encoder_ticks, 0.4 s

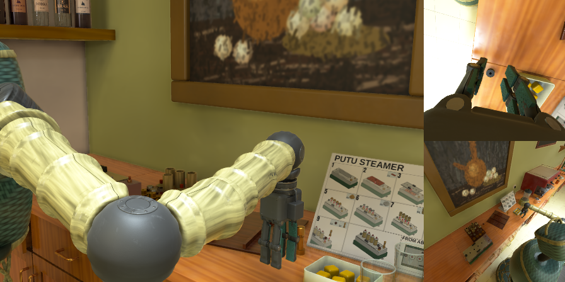R joints 131 105 49 119 -98 -94 -71, 471 -619 102, 0 1 -100, 100 -3 0, 41. Torso joints 727. Base. Camera -324 -1175 536, 71 68 -19, 69 -72 1
3543,3245,2604,3405,929,979,1241,41,727,0,0,2048

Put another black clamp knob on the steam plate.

3524,3255,2594,3364,907,1008,1163,41,727,0,0,2048
